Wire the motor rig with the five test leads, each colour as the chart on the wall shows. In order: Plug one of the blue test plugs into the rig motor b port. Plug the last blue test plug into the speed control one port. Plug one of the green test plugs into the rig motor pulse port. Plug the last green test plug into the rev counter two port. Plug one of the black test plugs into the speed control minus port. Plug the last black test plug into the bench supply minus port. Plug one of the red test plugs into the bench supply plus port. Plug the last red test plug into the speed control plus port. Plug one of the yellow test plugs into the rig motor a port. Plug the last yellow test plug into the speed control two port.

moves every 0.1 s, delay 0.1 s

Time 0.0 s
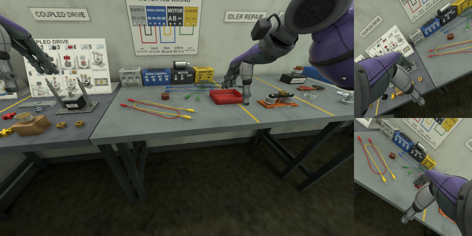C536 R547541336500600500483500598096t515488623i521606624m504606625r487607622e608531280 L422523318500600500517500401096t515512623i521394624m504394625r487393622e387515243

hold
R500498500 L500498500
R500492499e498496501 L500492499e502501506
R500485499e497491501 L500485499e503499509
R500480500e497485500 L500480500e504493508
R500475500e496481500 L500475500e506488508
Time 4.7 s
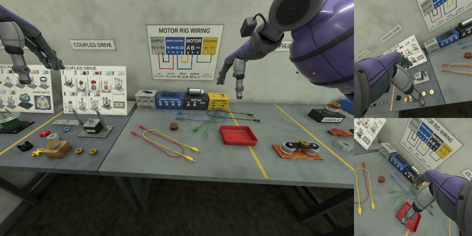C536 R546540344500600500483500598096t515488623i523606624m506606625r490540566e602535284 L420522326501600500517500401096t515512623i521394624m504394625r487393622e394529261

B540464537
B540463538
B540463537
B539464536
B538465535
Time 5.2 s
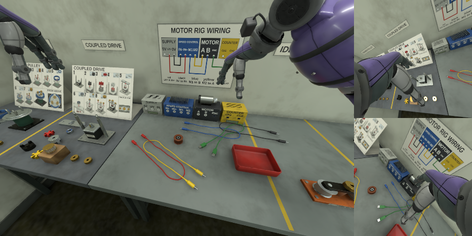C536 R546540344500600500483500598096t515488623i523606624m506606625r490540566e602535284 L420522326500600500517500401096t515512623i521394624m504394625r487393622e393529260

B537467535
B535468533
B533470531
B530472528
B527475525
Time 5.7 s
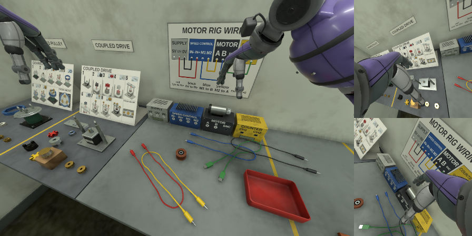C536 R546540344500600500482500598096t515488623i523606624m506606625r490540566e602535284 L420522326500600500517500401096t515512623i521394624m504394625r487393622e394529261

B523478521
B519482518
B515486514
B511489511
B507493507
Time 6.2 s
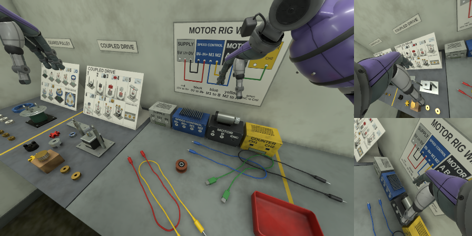C536 R546540344500600500482500598096t515488623i523606624m506606625r490540566e602534286 L420522326500600500517500401096t515512623i521394624m504394625r487393622e394529261

B503497503
hold
hold
hold
hold
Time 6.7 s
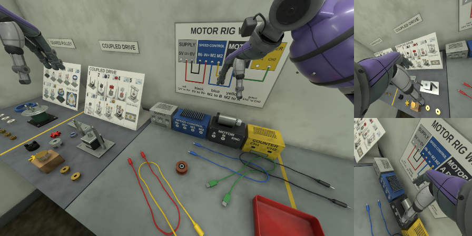C536 R546540344500600500482500598096t515488623i523606624m506606625r490540566e603535287 L420522326500600500517500401096t515512623i521394624m504394625r487393622e395529262

R500504487500502500500t500502500i500495501m500498500
R499509474500504500500t500507501i500490501m500493500
R497518470500510500500t500512501i501486501m500488500
R493527472500515500500t500514501i501488500m500488500
R490533479499518500500t500512500i500489500m500488500e501503499
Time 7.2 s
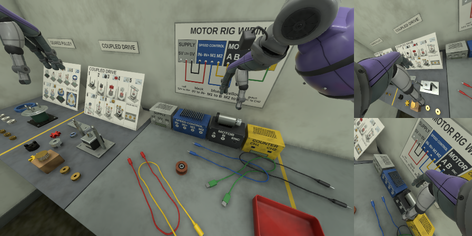C536 R545546334500600501493499600082t515497624i524593626m506597625r490540566e606536284 L420522326500600500517500401096t515512623i521394624m504394625r487393622e394529262

R488537485499519500500t500511500i500489500m500488500e499499502
R487538490500519500500t500512500i500488500m500488500e493498507
R487538494500518500500t500513500i500489500m500488500e488498511
R486540499500518500500t500511500i500488500m500488500e485497514
R486540504499518500500t500510500i500494500m500488500e482496516
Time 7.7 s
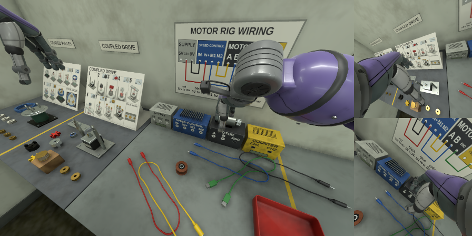C536 R538566327500600500527500596045t515517624i524575626m506578625r490540566e603536287 L420522326500600500517500401096t515512623i521394624m504394625r487393622e394529261

R486540509499519500500t500509500i500494500m500495500e478495518
R486539514500518500500t500503500i500496500m500495500e476496518
R488535519501515500500t500504500m500496500e477502516
R491528522501512500500t501509498i499494499m500494499r500500499
R494518519t500502500i500499500m500499500r500501500
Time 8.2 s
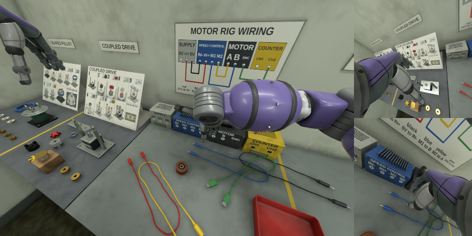C536 R531587335501600500556500583025t515526625i524566626m506567625r490540566e591535296 L420522326500600500517500401096t515512623i521394624m504394625r487393622e394529261

R496511515500502501500i500501500r500500501
R498505509r500500501
R499502505
R500501502
R500501501
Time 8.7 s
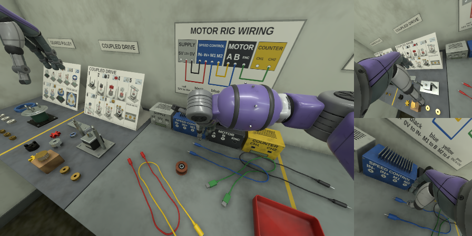C536 R529591341500600500559500580024t515527625i524566625m506567625r490540566e587538298 L420522326500600500517500401096t515512623i521394624m504394625r487393622e394529261

hold
hold
R499512501
R498525502
R498533502
R498531502
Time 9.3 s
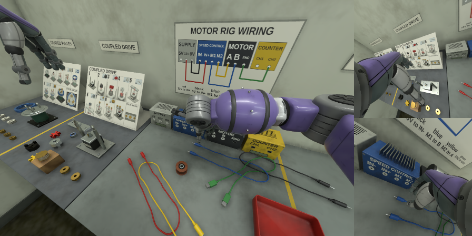C536 R529597341500600500559500581024t515527625i524566625m506567625r490540566e586541299 L420522326500600500517500401096t515512623i521394624m504394625r487393622e394529261

R499526501
R500519500
R500510500
R500504501
R500502500
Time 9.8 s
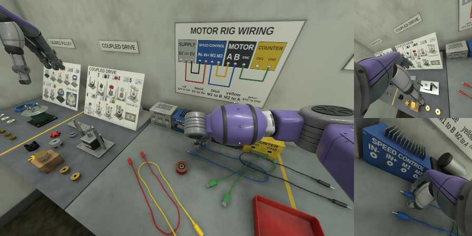C536 R529609342500600500559500581024t515527625i524566625m506567625r490540566e584546299 L420522326500600500517500401096t515512623i521394624m504394625r487393622e394529261

R500503500
hold
Rt501501500
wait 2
Rt501506500i500495500m500495500
hold
R500503500500501499500i500494500m500495500
Rt501507500i500494500m500495500
Rt501507499i500494500m500495500
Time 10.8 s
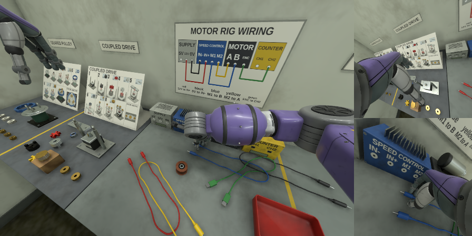C536 R528609342500600500559500580018t514528625i524561626m506562625r490540566e584546299 L420522326500600500517500401096t515512623i521394624m504394625r487393622e394529262

Rt501508499i500494500m500495500
Rt501510499i500494500m500495500
Ri500494500m500495500
Rt501505499i500497499m500499499
Rt502509497i499496498m500497498r500500499
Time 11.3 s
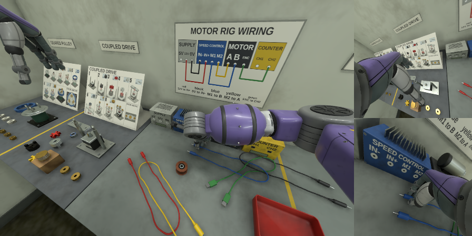C536 R528609342500600500560500580008t514532626i524554627m506556626r490540566e584546299 L420522326500600500517500401096t515512623i521394624m504394625r487393622e394529262

Rt502516496i498491497m500492497r500500497
Rt502519495i498491497m500492497
Ri498492497r500500497
Rm499493497r500500497
R502503499r500500497
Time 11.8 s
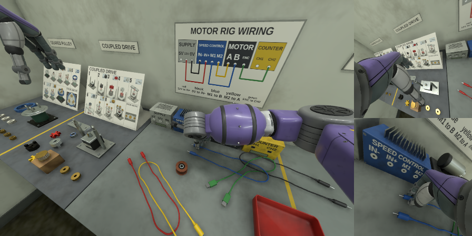C536 R528609342500600500560500580006t514531626i525552626m507553625r490540563e584546299 L420522326500600500517500401096t515512623i521394624m504394625r487393622e394529262

R502501497
R502495493r500500497
R503487488
R504478481500504500500
R506471471500511500500t504520495r500501498e504483500
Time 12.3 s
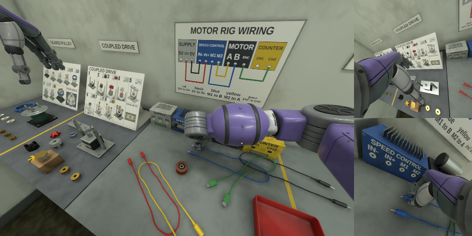C536 R529606339500600500560500580006t512531626i524550626m506553626r490540559e585545298 L420522326500600500517500401096t515512623i521394624m504394625r487393622e394529261

R508469465500518500500e499471503
R510471464499524500500e494468504
R511475464499527499500t504521494i498493497m500492496r500501499e492470504
R511482468499528499500e491475503
R511488473499528500500e492478501
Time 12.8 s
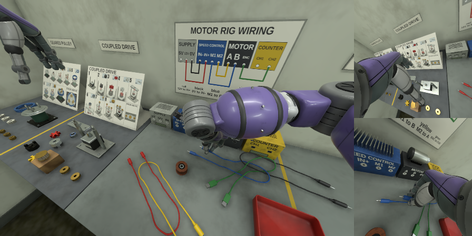C536 R533591321500600501584500555006t512531626i524550626m507553626r490542557e585532299 L420521326500600500517500401096t515512623i521394624m504394625r487393622e394528261

R510491476499529500500m498492497r499501499e495476500
R510494480499529499500e495479500
R509497484499529499500e496481498 Le499499498
R508500489499528500500e496483498
R508503494499528500500e497482497
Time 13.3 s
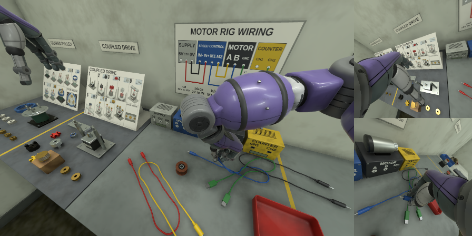C536 R539587310500600501600500505005t512531626i524550625m506553626r489543555e583521299 L420522326500600500517500401096t515512623i521394624m504394625r487393622e394529261

R507506503500526500500e496486498
R506510513500524500500e497494500
R504511519500518500500
R502510521
R501506515
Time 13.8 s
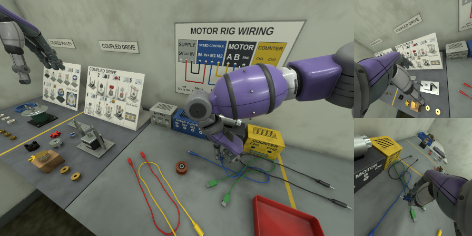C536 R542591313500600500592500461005t512531626i524550625m506553626r489543555e581516299 L420522326500600500517500401096t515512623i521394624m504394625r487393622e394529261

R500502507500500500500
R500501501
hold
hold
hold
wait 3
